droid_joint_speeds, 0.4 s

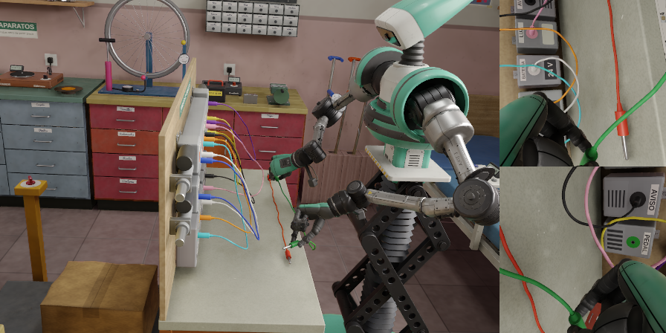R joints 36 43 -82 120 -7 -108 47, 352 -210 901, 1 -74 -68, 99 10 -9, 2, tips 15 35 125, 15 60 126, 7 44 64, -10 41 58, -22 41 52. L joints -25 58 -28 133 -24 -47 15, 335 230 891, 51 46 -73, -67 75 0, 4, tips 15 -32 124, 16 -57 126, 7 -44 65, -10 -43 57, -21 -41 52. Torso joints 376. Base. Camera 561 1454 1590, -6 -93 -36, -100 4 6

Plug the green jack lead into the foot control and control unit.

[0.19, 0.29, -0.07, 0.28, 0.13, 0.39, -0.55, 1.00, 0.000, 0.000, 0.000, 0.000, 0.000, 0.000, 0.000, 0.000, 0.000, 0.000, 0.000, 0.000, 0.000, 0.000, 0.000, 0.37, -0.31, -0.27, 0.06, 0.16, -0.27, -0.39, 1.00, 0.000, 0.000, 0.000, 0.000, 0.000, 0.000, 0.000, 0.000, 0.000, 0.000, 0.000, 0.000, 0.000, 0.000, 0.000, 0.000, 0.000, 0.000, 0.000]
